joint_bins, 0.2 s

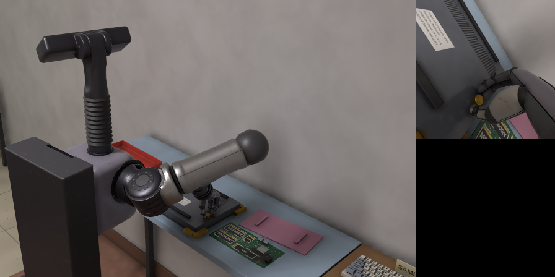R joints 120 36 36 133 38 54 -68, 418 -74 43, -1 -1 -100, 99 10 -1, 25, tips 13 21 104, 20 58 105, 5 59 106, -9 34 55. Torso joints 745. Base. Camera -711 -957 991, 71 56 -43, 63 -78 3

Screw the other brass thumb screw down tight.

141 130 108 118 117 69 84 78 128 128 128 128 128 128 128 128 128 128 128 128 128 128 128 128
